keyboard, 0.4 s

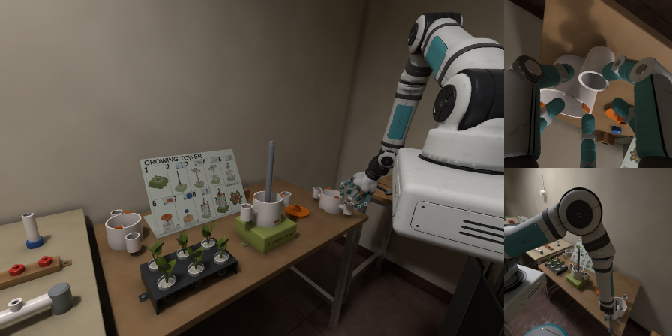R 468 416 944, -24 88 41, -96 -15 -25, 61, tips 0 -39 146, 37 -12 146, 22 31 146, -23 31 146, -37 -12 147. Base. Camera 1254, 1 30 95, 100 -5 0

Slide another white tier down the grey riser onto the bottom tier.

> a1 f34 x20 thumb 0 11 0 index -11 3 0 middle -6 -9 0 ring 7 -10 0 little 11 4 0
